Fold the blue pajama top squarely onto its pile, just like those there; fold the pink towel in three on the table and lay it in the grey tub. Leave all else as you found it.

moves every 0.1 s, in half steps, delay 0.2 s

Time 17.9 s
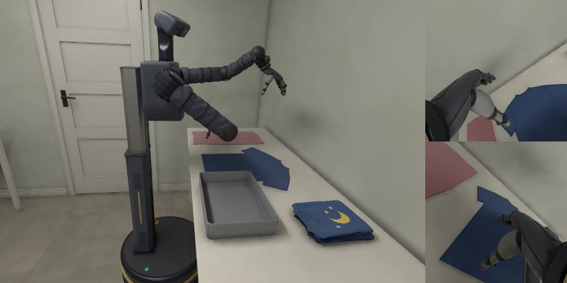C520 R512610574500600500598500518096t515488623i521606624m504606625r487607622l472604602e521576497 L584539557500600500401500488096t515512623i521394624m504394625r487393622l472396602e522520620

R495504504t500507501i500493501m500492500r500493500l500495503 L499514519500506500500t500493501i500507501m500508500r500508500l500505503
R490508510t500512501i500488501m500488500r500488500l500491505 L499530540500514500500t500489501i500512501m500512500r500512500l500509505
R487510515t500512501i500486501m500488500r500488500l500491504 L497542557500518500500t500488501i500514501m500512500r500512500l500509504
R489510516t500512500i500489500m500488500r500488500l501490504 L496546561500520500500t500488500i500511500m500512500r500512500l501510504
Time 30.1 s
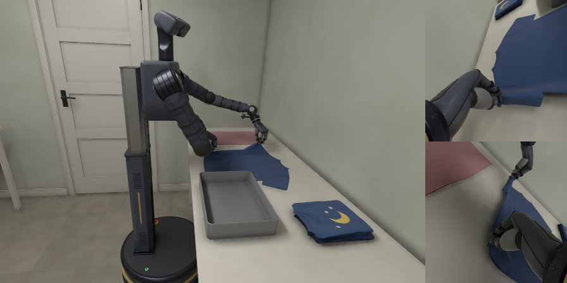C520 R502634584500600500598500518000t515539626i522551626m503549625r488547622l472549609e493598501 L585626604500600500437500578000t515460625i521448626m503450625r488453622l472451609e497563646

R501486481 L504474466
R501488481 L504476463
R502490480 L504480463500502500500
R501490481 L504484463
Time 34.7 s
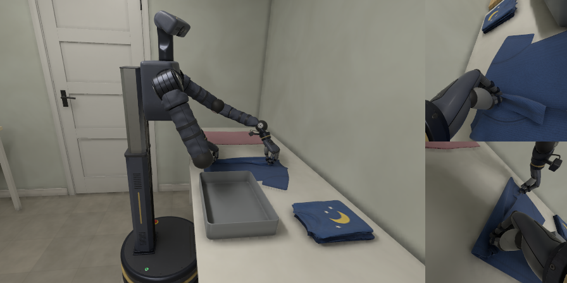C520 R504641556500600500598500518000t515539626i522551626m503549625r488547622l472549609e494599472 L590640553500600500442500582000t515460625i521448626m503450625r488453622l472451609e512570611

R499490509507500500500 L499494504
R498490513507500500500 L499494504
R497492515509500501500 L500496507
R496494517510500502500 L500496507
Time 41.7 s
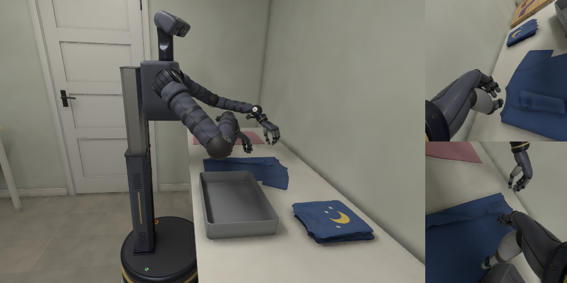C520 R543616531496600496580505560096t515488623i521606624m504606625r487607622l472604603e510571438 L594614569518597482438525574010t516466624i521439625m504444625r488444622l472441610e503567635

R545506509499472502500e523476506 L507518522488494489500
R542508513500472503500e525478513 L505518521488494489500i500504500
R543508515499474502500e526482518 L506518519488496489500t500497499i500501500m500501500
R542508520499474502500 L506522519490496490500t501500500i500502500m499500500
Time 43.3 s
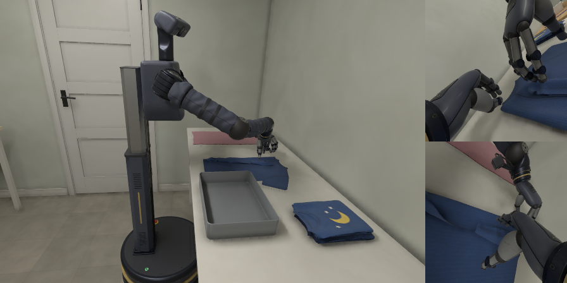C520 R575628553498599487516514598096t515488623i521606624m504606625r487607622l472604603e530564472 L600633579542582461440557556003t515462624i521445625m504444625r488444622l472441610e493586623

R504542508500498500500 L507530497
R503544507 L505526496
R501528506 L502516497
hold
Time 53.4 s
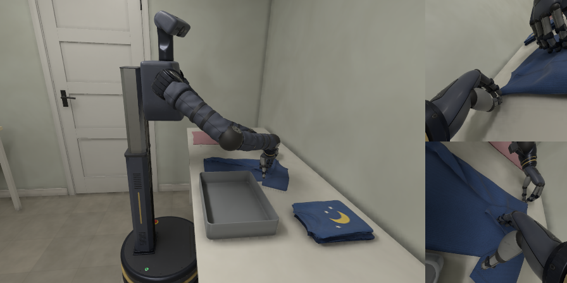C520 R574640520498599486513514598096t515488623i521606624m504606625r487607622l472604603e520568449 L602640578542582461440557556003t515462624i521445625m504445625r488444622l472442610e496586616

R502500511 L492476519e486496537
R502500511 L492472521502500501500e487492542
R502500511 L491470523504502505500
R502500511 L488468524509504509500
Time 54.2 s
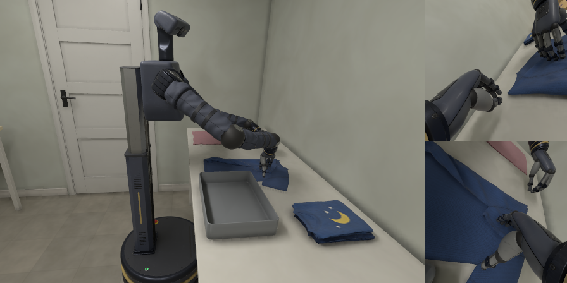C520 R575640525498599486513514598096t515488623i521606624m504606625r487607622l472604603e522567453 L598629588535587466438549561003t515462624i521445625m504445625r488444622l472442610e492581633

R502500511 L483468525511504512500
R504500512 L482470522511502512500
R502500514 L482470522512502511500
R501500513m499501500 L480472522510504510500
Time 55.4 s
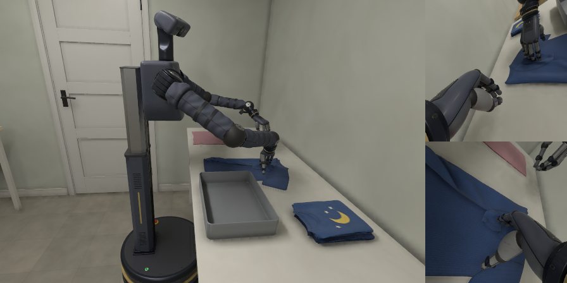C520 R576640531498599486513514598096t515488623i521606624m504606626r487607622l472604603e524568459 L586614601514598484434521572003t515462624i521445625m504445625r488444622l472442610e491564651

hold
hold
Rm500500501
hold
hold
hold
Rm499499500
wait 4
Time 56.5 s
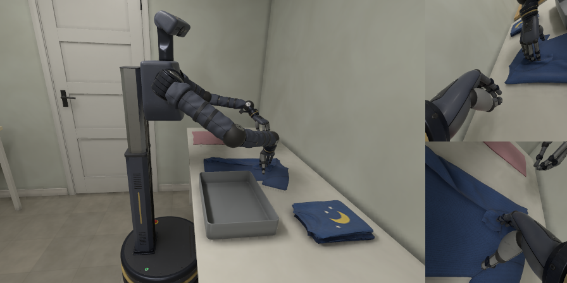C520 R576640531498599486513514598096t515488623i521606624m504606625r487607622l472604603e524568459 L586614601514598484434521572003t515462624i521445625m504445625r488444622l472442610e491564651

hold
Rm500500499
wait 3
Rm500500501
R500494500 L500500500500498500500t500506500i500493500m500493500r500494500l500494500
R501480498 L500500497502496501500t500515500i500486500m500489500r500490500l500488500
R501466496 L498500496502492501500t500522500i500482500m500478500r500480500l499481500
R498460496 L496498495502490501500t500526500i500479501m500476501r500475500l498476500
R495462497 L496500495502490504500t500527500i500472500m500473500r500471500l500475497
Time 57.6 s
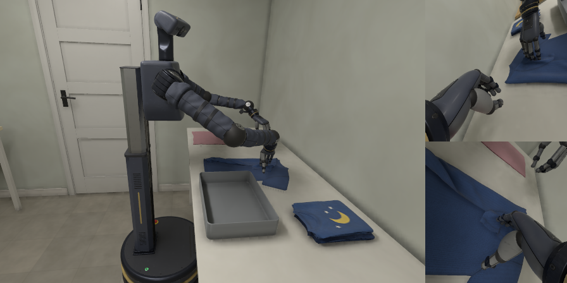C520 R576636531498599486513514598096t515488623i521606624m504606625r487607622l472604603e524567457 L587614600514598485432520570028t515475625i521432626m504432625r487433622l472430610e491564651

R495468497 L497498493502490504500t501523500i500473500m500479501r500475500l500480495e503488507
R491476499500502500500 L499498492503488502500t501514500m500483499r500484499l502488496
R484480501 L499500492503486502500t500508499i500493499r500492499l501493497
R477482501500502500500e498488482 L498500489502486504500m500495499l501496498
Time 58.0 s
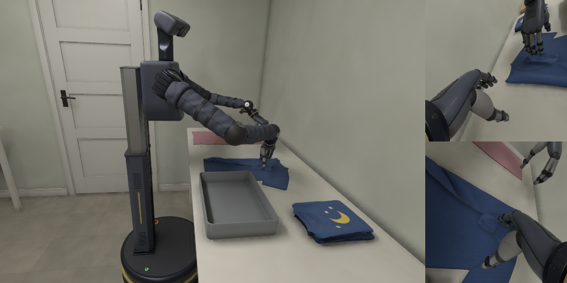C520 R575629530498599486514514598096t515488623i521606624m504606626r487607622l472604603e525564454 L586613599513599488426517565090t515505625i521399626m504403626r487400622l471402606e491562653

R466482503 L496500488502486504500
R458482505500502500500 L498500486503486502500
R451484507 L497500483500486503500t500501500
R444486510499502502500 L498502482500486503500
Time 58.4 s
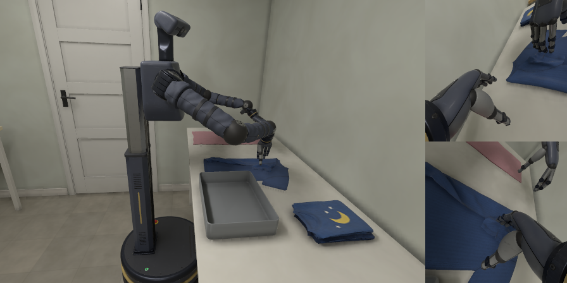C520 R568625531498599486515514598096t515488623i521606624m504606626r487607622l472604603e523562449 L585614597511599492419514557095t515508624i521399626m504398625r487397621l472398604e491561653

R439488511499502502500 L498504479500484503500
R435490513502502501500 L498504474502484504500
R432492514502504501500 L498506472502484504500
R434492515 L501506471502484501500
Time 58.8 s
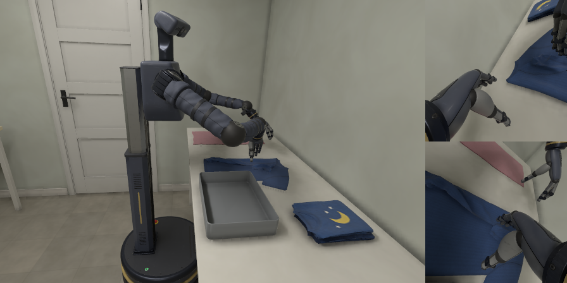C520 R555623534498599486517514598096t515488623i521606624m504606626r487607622l472604603e521563445 L585614593510599493413512547096t515509624i521399626m504398625r487397621l472398604e492563651

R436494514500502500500 L499506470502484501500
R441498515 L500506468502484504500
R444500514500502500500 L501508467502482504500
R447500517e498506503 L501510467500482503500e516510474
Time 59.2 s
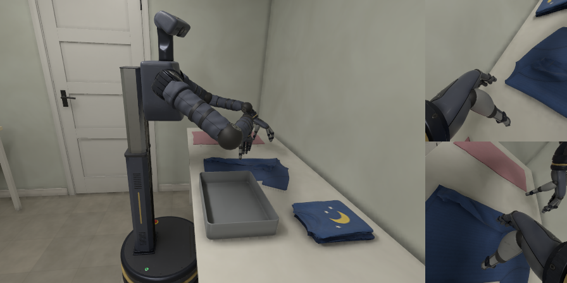C520 R542621537498599487518514597096t515488623i521606624m504606626r487607622l472604603e518565443 L585616586508600495407509537096t515509624i521399626m504398625r487397621l472398604e495566646

R447500517 L500512466500484503500
R449500518 L500512468502484504500
R449502518499502502500 L500514468502484504500
R450504519 L500512468502484504500
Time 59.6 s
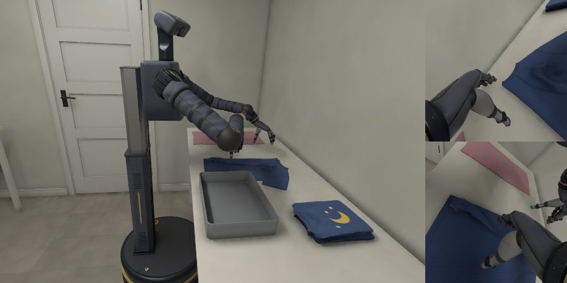C520 R531621540498599487519513597096t515488623i521606624m504606626r487607622l472604603e518567444 L585618579506600497403507524096t515509624i521399626m504398625r487397621l472398604e498569640

R450504519 L500512468502486501500
R450504519 L499512470502486501500
R453504518 L499514473502486504500
R455506520500502500500 L500514476502486504500
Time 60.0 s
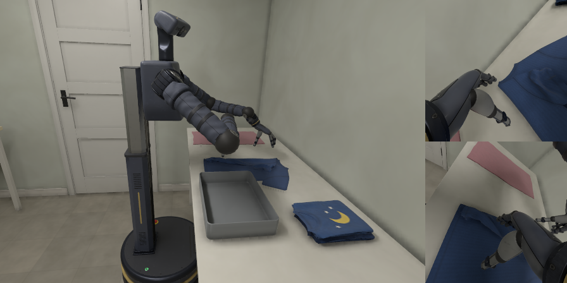C520 R520622544497599486520514597096t515488623i521606624m504606626r487607622l472604603e516571447 L585621573505600499401505513096t515509624i521399626m504398625r487397621l472398604e500572633

R457508519 L500518476500486503500
R457508519 L500522476499488502500
R460506519 L500526478500488503500
R460508519 L499526480500490503500
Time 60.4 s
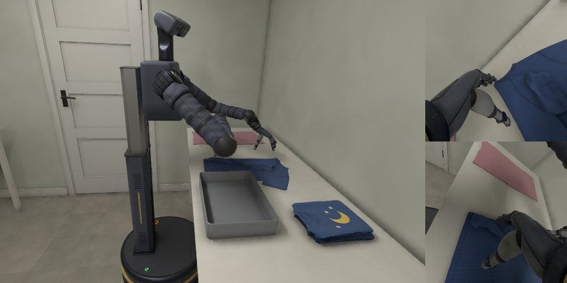C520 R511624548497599486521514597096t515488623i521606624m504606626r487607622l472604603e515576452 L585625567502600499400502503096t515509624i521399626m504398625r487397621l472398604e502575627

R463508518 L499528480500490503500
R467510516500502500500 L500528483500490500500
R470510515 L500526483500492500500
R475508512 L499520487500494503500
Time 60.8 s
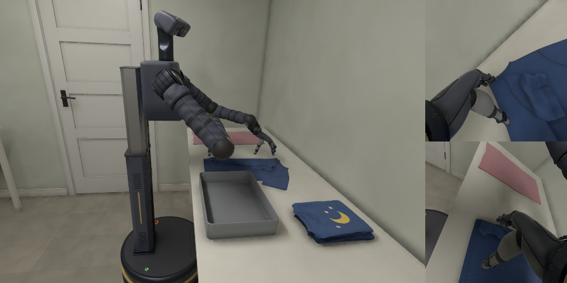C520 R503626552497599486522514597096t515488623i521606624m504606626r487607622l472604603e513581456 L585631563501600500400501496096t515509624i521399626m504398625r487397621l472398604e503578620

R487504508 L500508493
L500502497
R500500500
hold
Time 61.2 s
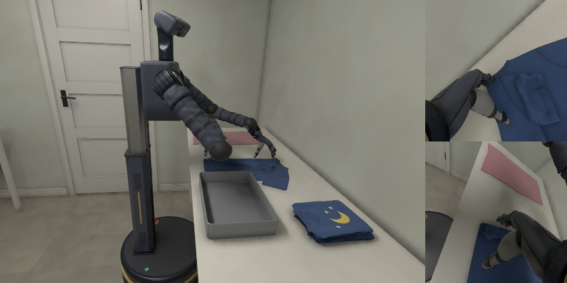C520 R500627554497599486522514597096t515488623i521606624m504606626r487607622l472604603e512583459 L585633562499600500400499493096t515509624i521399626m504398625r487397621l472398604e503579618

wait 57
R500504503500498500500 L501504498
R501508506500494500500 L501508496
R501512506500492500500 L500512493
R501514506500492500500 L501514496
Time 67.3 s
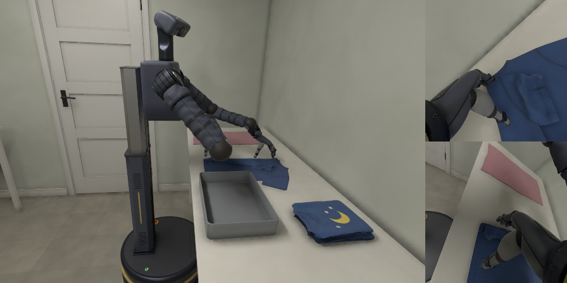C520 R500627554497599486521514597096t515488623i521606624m504606626r487607622l472604603e512583459 L585634561499600500400499493096t515509624i521399626m504398625r487397621l472398604e503579617

R501516506500492500500 L501514496
R501518506500492500500 L499514494
R500520503500490500500 L501514496
R500520503500490500500 L500516497
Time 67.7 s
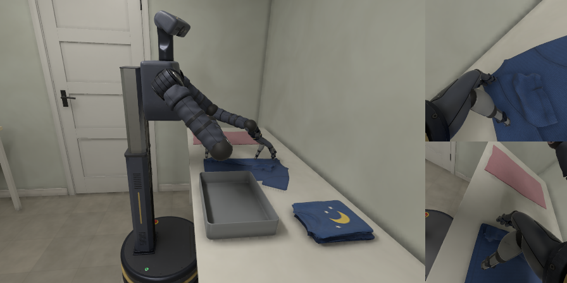C520 R500630556498599486515514598096t515488623i521606624m504606626r487607622l472604603e512583460 L585637560499600500400499493096t515509624i521399626m504398625r487397621l472398604e503580615

R502520501500494500500 L498516499
R500520500500496500500e503498500 L500514500e500500500
R498518499 L500512500e502498501
R500516500 L500510500
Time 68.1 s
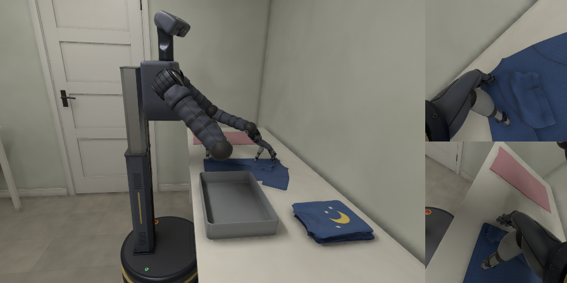C520 R500635556498599486509514599096t515488623i521606624m504606626r487607622l472604603e513583460 L585640560499600500400499493096t515509624i521399626m504398625r487397621l472398604e503581614

hold
R499504502
Li500498499
R500500500
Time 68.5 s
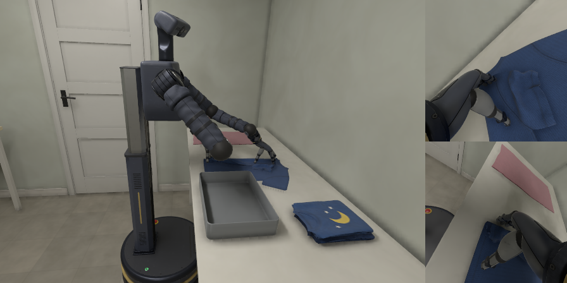C520 R500638556499599486509514599096t515488623i521606624m504606626r487607622l472604603e512583460 L585642559499600500400499493096t515509624i521399626m504398625r487397621l472398604e503581614

hold
R501500496 L500500503i500496499
R501500491 L499500504500498500500
R501500488 L500500507i500496498
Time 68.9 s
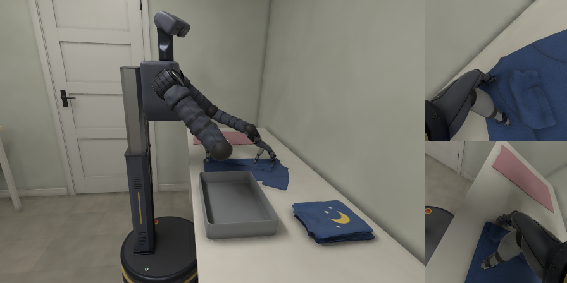C520 R500638556499599486509514599096t515488623i521606624m504606626r487607622l472604603e512583460 L585642560499600500400499493095t515509624i521400626m504398625r487397621l472398604e503581614

R499500487 L499502509i500499499
R500500486 L499500509500498500500m499500501
R501500484 L499500509i500499500
R501500484 L499500509i500497499
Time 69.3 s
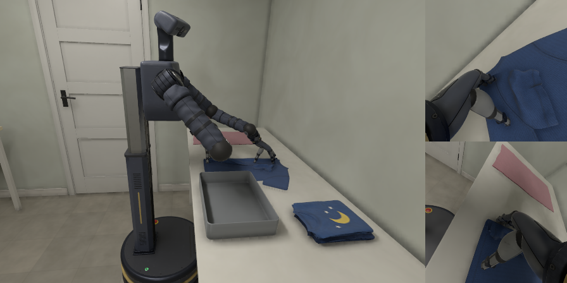C520 R500638553499599486509514599096t515488623i521606624m504606626r487607622l472604603e512582457 L585642561500600500400500492095t515509624i521400626m504398625r487397621l472398604e502581615

R500500483 L499500509500498500500
R500500483 L500500510
R501500484 L499502512
R500500486 L500502510500498500500m500500499
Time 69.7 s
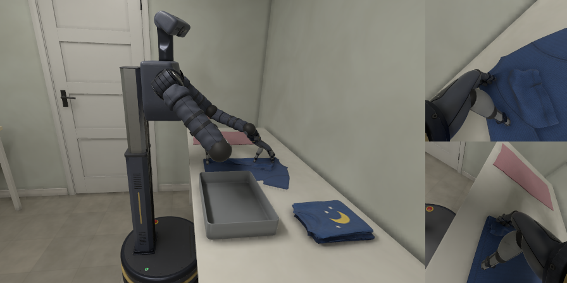C520 R500638549499599486509514599096t515488623i521606624m504606626r487607622l472604603e511581453 L584642563500600500400500491096t515509624i521397625m504397626r487397621l472398604e502581616

R500500486 L499500509i500501500
R501500488 L500500507
R501500488 L498500506
hold
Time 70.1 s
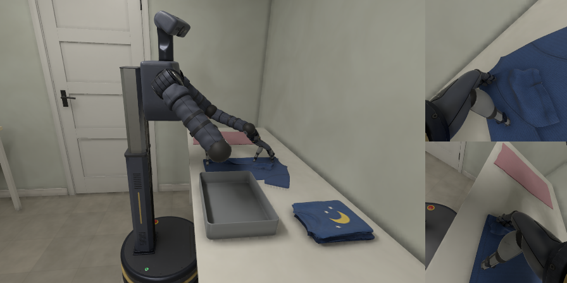C520 R501638547499599486509514599096t515488623i521606624m504606626r487607622l472604603e510580450 L584642565500600500401500490096t515509624i521398625m504398625r487397621l472398604e501581618

L499500502
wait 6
Lm500500501
hold
hold
hold
hold
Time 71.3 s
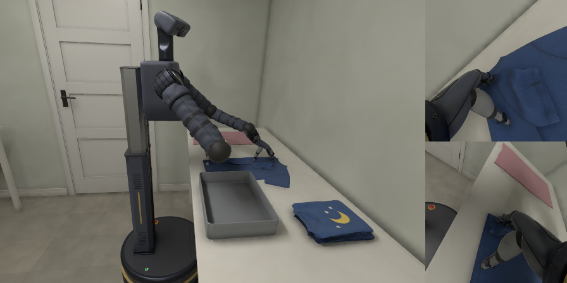C520 R501638546499599486509514599096t515488623i521606624m504606626r487607622l472604603e510580449 L584642566500600500401500490096t515509624i521398625m504397626r487397621l472398604e501581618

hold
hold
Lm500500499
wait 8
Lm500500501
hold
hold
hold
hold
hold
hold
hold
Lm500500499
hold
hold
hold
hold
hold
hold
hold
Lm500500501
R500500497 L500502500
R500500493 L500504500
R500500490
R501502488
R502502487
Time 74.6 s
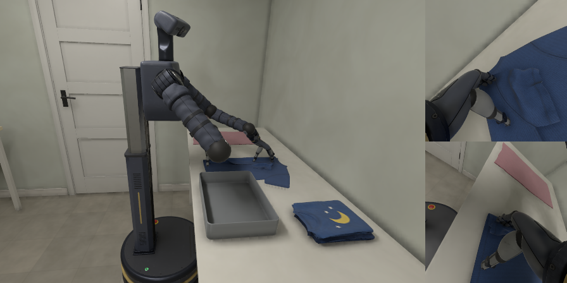C520 R501638545499599486509514599096t515488623i521606624m504606626r487607622l472604603e510580448 L584642566500600500401500490096t515509624i521398625m504398626r487397621l472398604e501581618

R502502487
R500502486
R501502484
R503502482
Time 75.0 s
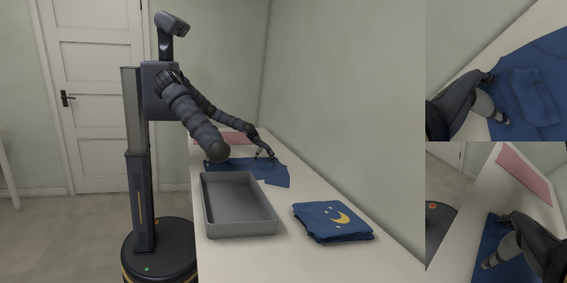C520 R501638542499599486509514599096t515488623i521606624m504606626r487607622l472604603e509579445 L584642565500600500401500490096t515509624i521398625m504398626r487397621l472398604e501581618

R501500484
R500500483
R501502481
R501502484 Lm499500499
